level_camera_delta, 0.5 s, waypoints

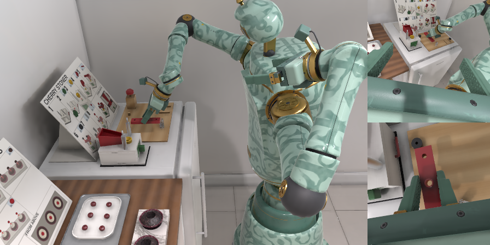R -205 740 1249, -57 82 3, 4 0 100, 27. L 175 376 830, -69 33 65, 68 -1 73, 110. Base. Camera 831, -4 53 85, 100 7 0

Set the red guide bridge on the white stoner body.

R511427468500430500490 L500500500 B500500500
